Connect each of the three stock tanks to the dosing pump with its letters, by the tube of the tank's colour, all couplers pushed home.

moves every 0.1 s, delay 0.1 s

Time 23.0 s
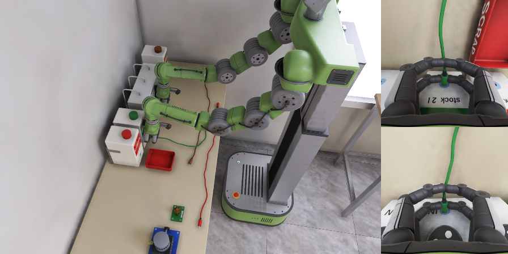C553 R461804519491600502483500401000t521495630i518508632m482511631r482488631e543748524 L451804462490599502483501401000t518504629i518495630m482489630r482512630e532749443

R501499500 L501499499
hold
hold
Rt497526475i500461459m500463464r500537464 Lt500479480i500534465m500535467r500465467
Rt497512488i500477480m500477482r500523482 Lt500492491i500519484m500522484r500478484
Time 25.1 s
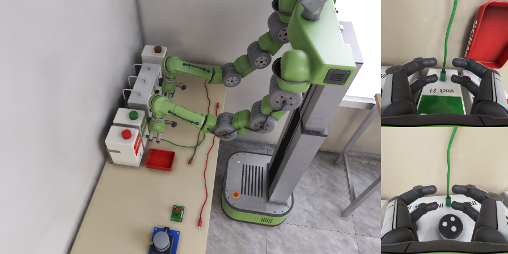C553 R469793521484599502477498403026t518479631i518521630m482521630r482479630e553756525 L458795460483598505488503401025t519520630i518479631m482479631r482521631e542754441

R530478530496517506500 L523490491504485505500
R528483531497518505500 L519494491504485503500
R527487531498519504500 L515496491503485502500
R526489531498519503500 L512496492503484501500
R525492531498519501500 L510496492503484500500
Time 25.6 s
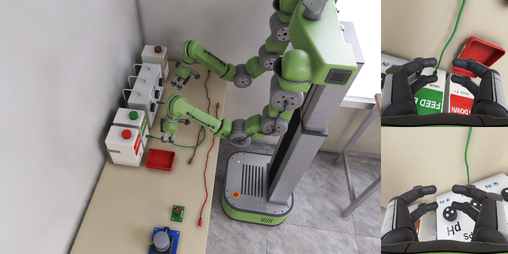C553 R485781537472596503449488415026t518479631i518521630m482521630r482479630e568762530 L469790455473596506514510401025t519520630i518479631m482480631r482521631e555761437

R524495531498519500500 L509497492503484499500
R523497531497519500500 L507498493503485499500
R522498531497519500500 L506499494503485499500
R521499531498518500500e513495505 L505499494504484499500e501502500
R520499530498518500500 L504499493504484499500e500501498
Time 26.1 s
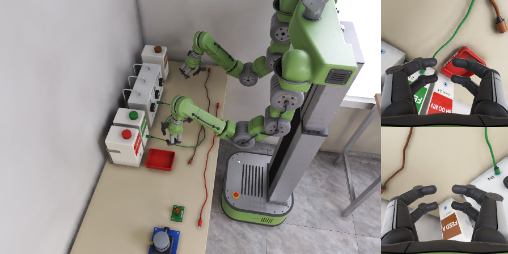C553 R498779554472596508423483439026t518479631i518521630m482521630r482479630e577763534 L473788451473596503542515411025t519520630i518479631m482480631r482521631e559762436

R520499530498519500500 L504499493504485499500
R520500530498519500500 L504500493503485498500
R521500531498519500500 L506502492503484498500
R521501531498518499500 L507503493503484498500
R520504530497518499500 L510504492503485498500
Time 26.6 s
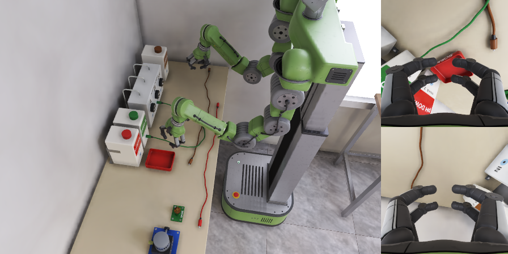C553 R509779570476596512407480470026t518479631i518521630m482521630r482479630e583761536 L475789447474597502567519428025t519520630i518479631m482480631r482521631e560763435

R520508529497519499500 L513506492502485497500
R520513528497518497500 L518510491502485495500
R520519527497518496500e503496505 L522514490501485494500e505503498
R519527525496517494500 L528518490500487492500
R518535521494515492500 L533522491500490490500
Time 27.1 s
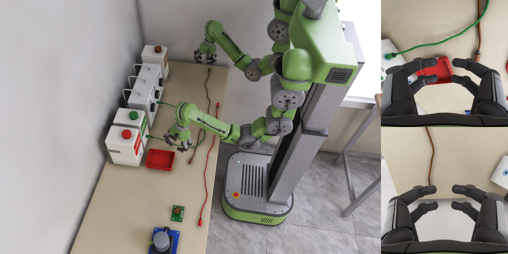C553 R519785586484598513401484505026t518479631i518521630m482521630r482479630e585759539 L484794442481598500586516451025t519520630i518479631m482480631r482521631e564765433

R516537517493513492500 L533522492500492490500
R513535514494510493500 L529519493500493491500
R509525509496507495500 L521513494500495494500
R506515505498504497500 L513508496500497496500
R504506502 L506504498
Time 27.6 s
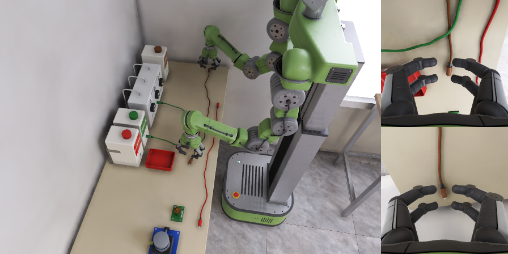C553 R527803595500600503404499528026t518479631i518521630m482521630r482479630e584760544 L499804438497600498594502465025t519520630i518479631m482480631r482521631e574767432

hold
hold
R500499499500500500500
hold
hold
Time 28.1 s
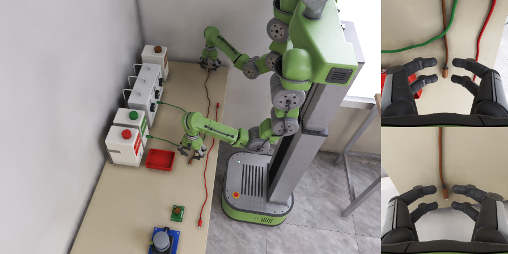C553 R528805596501600503404500529026t518479631i518521630m482521630r482479630e584760544 L501805438499600498594500466025t519520630i518479631m482480631r482521631e574767432

hold
hold
L501499499
R500499499
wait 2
R501499499
hold
R501503497500497500500 L501504499
R501510494500492500500 L501511497500502500500
R500515492500489500500 L501515496500503500500
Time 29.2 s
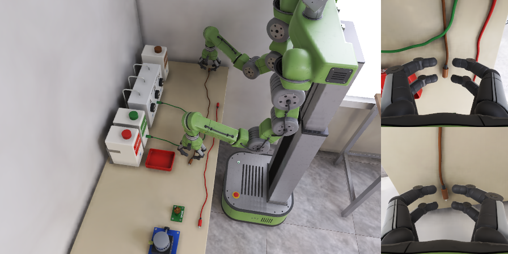C553 R528806595501600502404500527026t518479631i518521630m482521630r482479630e584760544 L501806438499600498594500466025t519520630i518479631m482480631r482521631e574767432

R500516492500490501500 L501516496500502500500
R500512495500494501500 L501513497
R500509498 L501509499
R501505499 L501505500
L500502500
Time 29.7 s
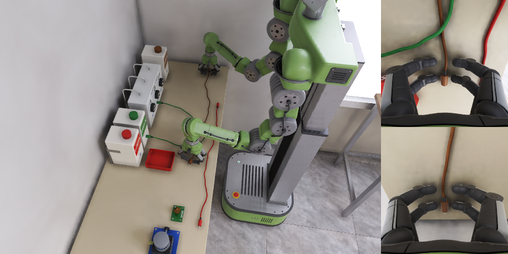C553 R527813592500600502401500514026t518479631i518521630m482521630r482479630e586763542 L501813436499600498593500463025t519520630i518479631m482480631r482521631e576769431

hold
L501501499
R500500500 Li500500501
Rt500504500i500495500m500495500r500505500 Lt500497501i500504501m500505500r500495500
hold
Rm500495500r500505500 Lt500496500i500505500m500505500r500495500
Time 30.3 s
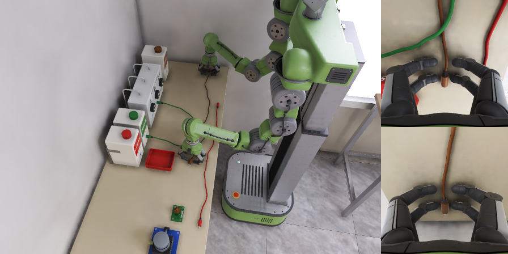C553 R527813592500600502401500514022t518481630i518519630m482519630r482481630e586763542 L501813437499600498593500463022t519519630i518481630m482482631r482519631e576769431

Rt500503500i500495500m500495500r500505500 Lt500497500i500505500m500505500r500495500
Ri500495500m500495500r500505500 Lt500497500i500505500m500505500r500495500
Rt500503500m500495500r500505500 Lt500497501i500504501m500505500r500495500
Rt500503501i500495501m500501500r500499500 Lt500497501i500504501m500500499r500501500
Rt500504500i500495500 Lt500496500i500505500m500499499
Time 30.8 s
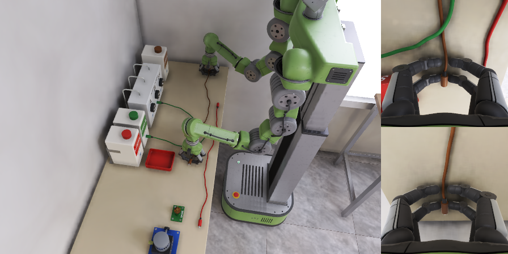C553 R527813592500600502401499514010t518486630i518512630m482514631r482486631e586763542 L501813437499600498593500463010t519514630i518488630m482486631r482514631e576769431

Rt500504500i500495500 Lt500496500i500505500r500501499
Rt500504500i500495500 Lt500496500i500505500
Rt500504500i500495500 Li500504501
Rt500504500i500495500 Lt500496500i500505500
Rt500500499i500499499 Lt500499500i500505500
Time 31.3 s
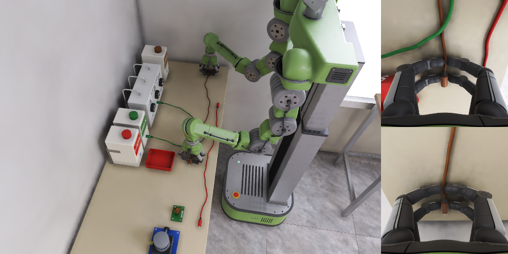C553 R527813592500600502401499514002t518490631i518508631m482515631r482485631e586763542 L501813437499600498593501463002t519510631i518492631m482485630r482515630e576769431

Rt500511492i500483488m500482490r500518490 Lt500495497i500509495m500509496r500491496
Rt500521483i500470472m500469475r500531475 Lt500484488i500524480m500525483r500475483
Rt500527475i500464459m500463463r500537463 Lt500475478i500534464m500535468r500465468
R501499499t500526476i500464460m500464465r500536465 Lt500474476i500535460m500536464r500464465
R501498499t500525477i500464461m500465467r500536467 L501499500t499475478i500535463m500536466r500466468
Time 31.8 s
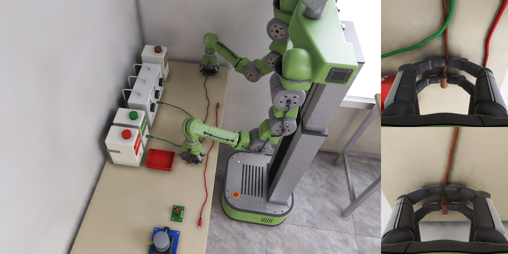C553 R527814592500600502401500514000t518493629i518506629m482511628r482488628e586763542 L501814437499600498593500463000t519506628i518497628m482488628r482511627e576769431

R501495499m500464467 L501495500t499478480i500532466m500536467r500466470
R501492499i500463461r500537467 L501492500t500478481i500534466r500465470
R500489498t499524478i500462461 L501489501t498477479i500535464m500538466r500464469
R500485498m500463466r500537466 L502485501r500463469
R501483498t499525478i500462460 L502483501
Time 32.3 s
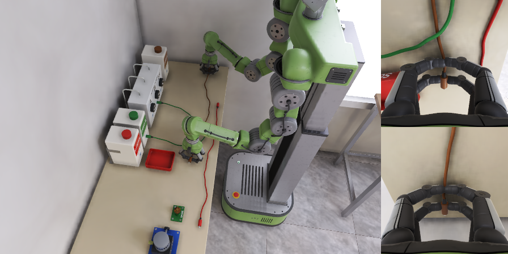C553 R527810592500600502401499514000t519494628i518506630m482512628r482488628e586763542 L501810437499600498593500463000t521504628i518496628m482488628r482511627e576768432

R501484497t499525477i500462459r500537465 L501484502t497475477i500537461m500539464r500462467
R501488498t499526476i500462458m500462465 L501488501t496475476i500538460m500540463r500462466
R501494499
Ri500464460r500537465 L501499500i500538459m500540462r500462465
Rt500525477 Lt496475475i500539458m500541461r500461464
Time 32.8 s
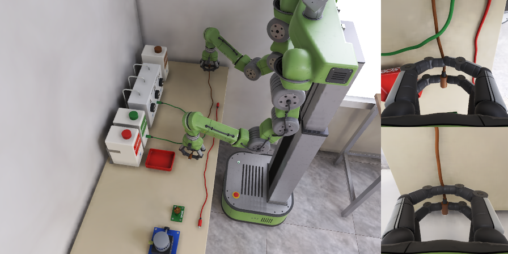C553 R527804591500600502401499514000t518495629i518503630m482512629r482489628e585761542 L501804438499600498593500463000t522503628i518496630m482487630r482510628e575767432

hold
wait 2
R502492500501499501500e500503500 L504491501500502501500t496474474
R503482501502498503500 L509482504501505501500
R505469501504496505500i500464459 L517469509501508502500
R507459501506494506500 L523459513502511503500
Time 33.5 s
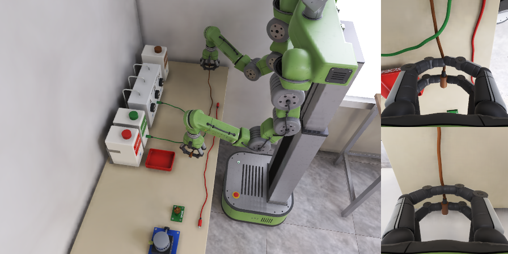C553 R528801592498600504401497513000t518494629i518503630m482512629r482489629e585761542 L503801439498600498592501460000t522504629i518496630m482487630r482510629e576766432

R507456500506492506500 L527456517502513503500
R505459499507489506500 L529457520501515503500
R500465499507486504500 L524463524500516503500
R494470498507484503500 L515470527500516503500
R486477498507483502500 L501477529500516503500
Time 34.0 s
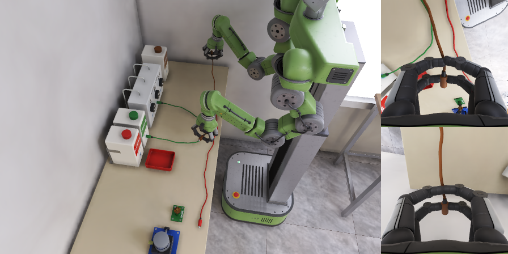C553 R530779592485598515401486494000t518494629i518503630m482512629r482489629e589757539 L516779449491600501579508439000t522504629i518496630m482487630r482510629e588751430

R480484498506482502500 L487483529501515504500
R478490499505483501500 L476490528501515506500
R477493498504485500500 L469493528501515507500
R474495497504484500500 L467495528501515506500
R473496497504482500500 L466496526501514506500
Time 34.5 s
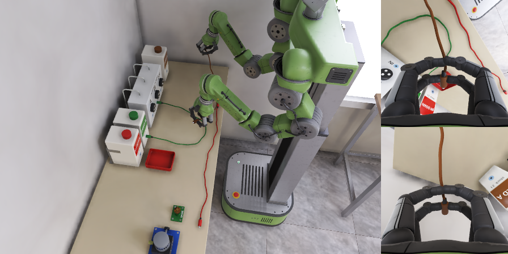C553 R519771591478596519409486462000t518494629i518503630m482512629r482489629e583756542 L508771464483598505557514419000t522504629i518496630m482487630r482510629e579748434

R473497496504482500500 L467498524501514506500
R473498493503482500500 L469499522500514505500
R475499491503482499500 L471500519500514504500
R476500490503481498500 L472501518500513504500
R477502490503481497500 L473503516499513503500
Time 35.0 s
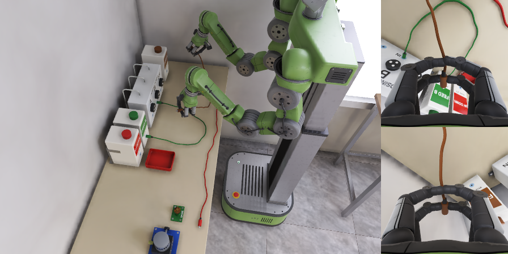C553 R504770589473595517427491433000t518495629i518503630m482512629r482489629e574756545 L490770478477597510532517407000t522504629i518496630m482487630r482510629e563750442

R478504489502482496500 L475505515498513503500
R478508490502482496500 L475509515498513502500
R477513491502482496500 L476515515498513500500
R477522494501483494500 L476524514497513499500
R477531496500483493500 L477533513495514497500
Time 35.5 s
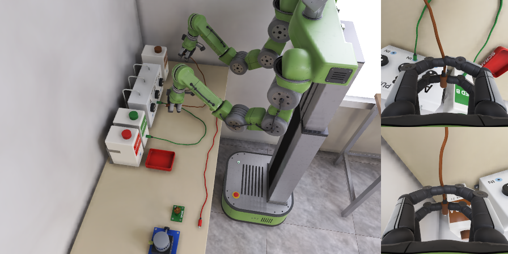C553 R490775584476596512454499411000t518494629i518503630m482512629r482489629e565754547 L476774487477597512508514401000t522504629i518496630m482487630r482510629e551748448

R478540498499484493500 L479542512494513495500
R481545500499486492500 L482547510494511495500
R485544501498490493500 L486546507495508495500
R490538500498494495500 L490540505496506496500
R495527499498497498500 L494528502497503498500
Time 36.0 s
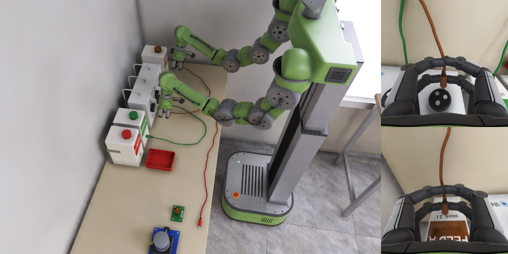C553 R479796583488599504480501402000t518494629i518503630m482512629r482489629e555752549 L465796494489599505486503401000t522504629i518496630m482487630r482510629e540746455

R498516499499499499500 L498517500498501499500
R500506499 L500508498
R501501499500500500500
L501500498
hold
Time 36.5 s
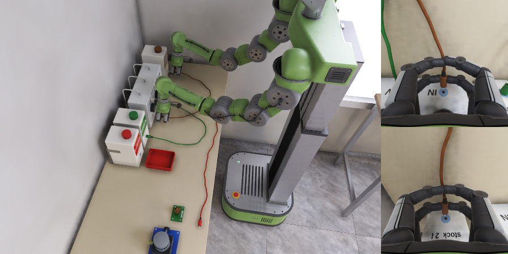C553 R477805583491600501483500401000t518495629i518503630m482512629r482489629e553751550 L463805495492600501483500401000t522504629i518496630m482487630r482510629e536745457

Rm500462464
hold
hold
L501500498
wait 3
R498498499500499498500 L496498500500502498500
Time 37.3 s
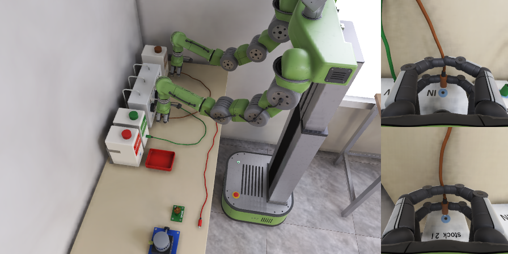C553 R477805583491600501483500401000t518495629i518503630m482512629r482489629e553751550 L463806495491600502483500401000t522504629i518496630m482487630r482510629e537746457

R495498499499499496500 L492497500499503495500
R493498499500499497500 L492497500
R494499500 L495498500
R497498500 L497499499
R499498500500500501500 L498498499501500502500
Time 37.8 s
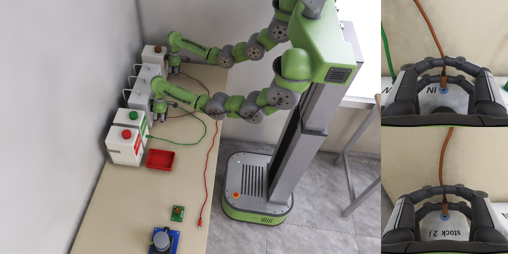C553 R474805583495600501484500401000t518495629i518503630m482512629r482489629e548747551 L460805495496600501481500402000t522504629i518496630m482487630r482510629e531741459

R498498499500500503500 L498498499501500503500
R497498499501500504500 L497498500501500504500
R496497500501500504500 L495497500501500505500
R494496500501500505500 L494496500501500505500m500541460
R492495500 L492495501
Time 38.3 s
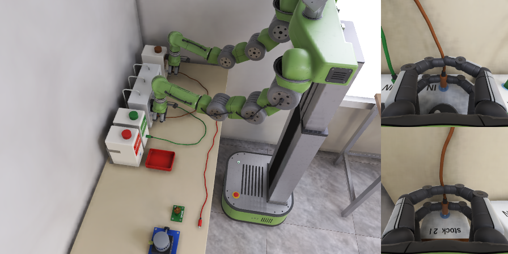C553 R473805584491600502485500401000t518495629i518503630m482512629r482489629e549748551 L458805495491600502481500402000t522504629i518496630m482487630r482510629e532742458

R491494501r500537464 L490494501
R489493501 L488493501r500461462
R487493501 L488494501m500541459
R485492501 L487493501
R486493501m500461462 L487493502
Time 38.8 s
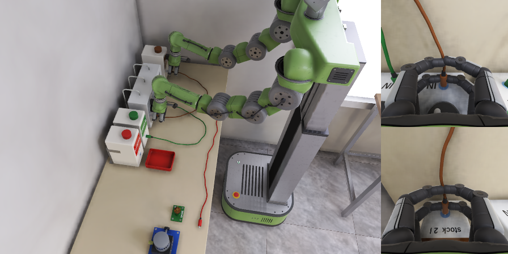C553 R472805584489599502485500401000t518495629i518503630m482512630r482489630e549748551 L457805496490599502481500402000t522504629i518496630m482487631r482510630e531741459

R485492501r500537463 L488493501
R488493501r500537462 L486493501
R487493501
hold
hold
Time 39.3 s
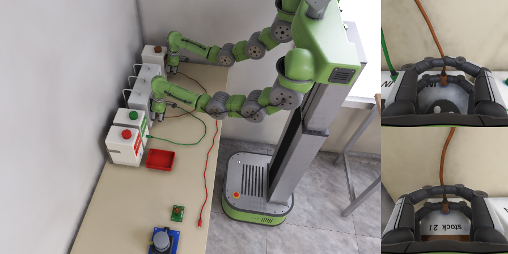C553 R471805584490599502485500401000t518495629i518503630m482513630r482489630e547746552 L456805496489599502481500402000t522504629i518496630m482487631r482510630e530740459

R490494500 L489495501
R492496500 L491496500
R496497499500500501500 L496497499
R500499499500500500500 L499498499500500500500
R501499499 L500499499
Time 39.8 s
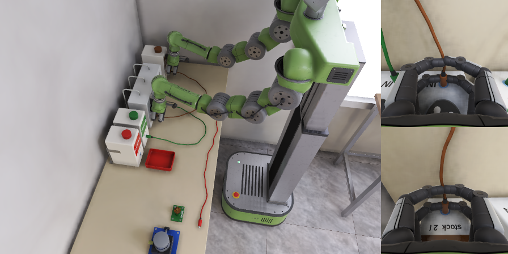C553 R471805584489599502485500401000t518495629i518504630m482513630r482489630e548747552 L456805496489599502481500402000t522504629i518496630m482487631r482510630e531742459

R501499498 L500499498
hold
hold
Rt500523480i500467464m500464467r500535467 Lt496475477i500536463m500539464r500464466
Rt500509491i500482483m500477484r500521484 Lt496487488i500519483m500525482r500479484
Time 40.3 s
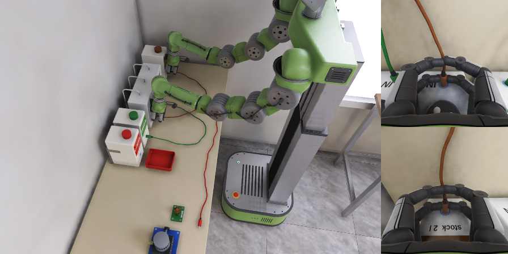C553 R471805584489599502485500401000t518495629i518504630m482512630r482489630e549748551 L457805496489599502481500402000t522504629i518496630m482487631r482510630e532742458

Rt500492501i500507498m500499498r500499498 Lt497506499i500494498m500502497r500501498
Rt500485503i500517500m500508500r500490500 L500499499t497516503i500501498m500507497r500494498
Rt500484504i500520501m500509501r500490501 Lt499518508i500521487m500522487r500479488
Rt500485502i500517501m500509501r500490501 Lt500494494i500534475m500542471r500461473
Rt500493501i500506501m500504501r500496501 Lt500498498i500488503m500499500r500503501
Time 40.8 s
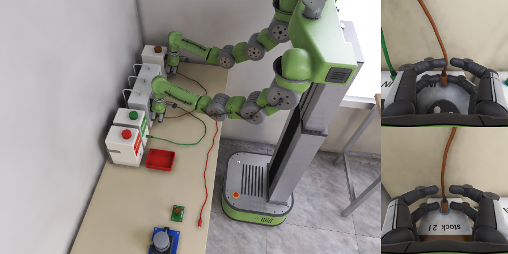C553 R471805584489599502485500401023t518480631i518519630m482519630r482481630e549748551 L457805496489599502481500402003t518519634i518500627m482487631r482512630e532742458

Rt500501499i500500501m500501500r500499500 Lt500503498i500471505m500491500r500509500
Rm500499500r500502500 Lt499507498i500466505m500487498r500510498
Ri500498500 Lt500506499i500473502m500489498r500510498
Rt500502500 Lt500502500i500491501m500496500r500503500
L502499499i500504500m500500501
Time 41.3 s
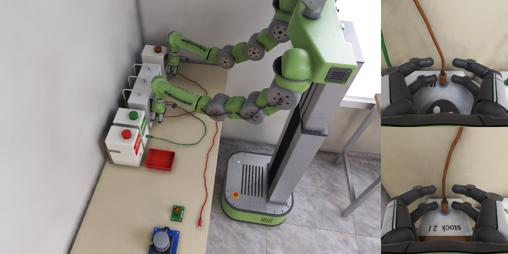C553 R471805584489599502485500401026t518479630i518521631m482521631r482479631e549748551 L456805496489599502481500402034t518521630i518471631m482477630r482523630e532742458

Li500509500m500503501r500498501
Li500508500r500498500
hold
Li500502500
hold
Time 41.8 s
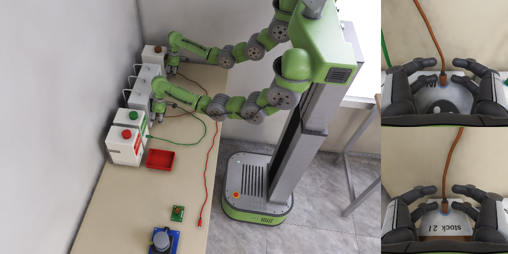C553 R471805584489599502485500401025t518480631i518521631m482521631r482479631e549748551 L457805496489599502481500402026t518521631i518479631m482480631r482521631e532742458

R503495499 L503495498
R507489498500500501500 L508488498500500501500
R514480494500502504500 L514477492501499503500
R523472488500505506500 L520467481503496505500
R528473482500509507500 L523463470504492505500
R527480478500512507500 L522465462504489505500
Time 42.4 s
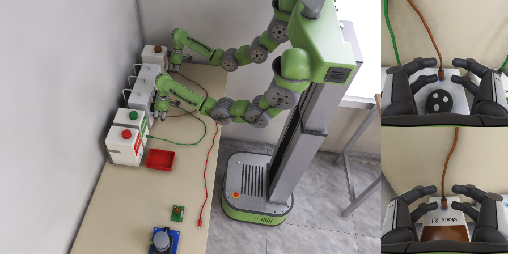C553 R477797582484599502481499402025t518480631i518521631m482521631r482479631e556753549 L461796492484599504484502401025t518521631i518479631m482480631r482521631e539747454

R524487476499514506500 L519469457504487504500
R521492475499516505500 L518473455504486503500
R519495476498516503500 L517476454503486503500
R519496476497516501500 L518479452502485502500
R519496477497516501500 L519483451502484501500
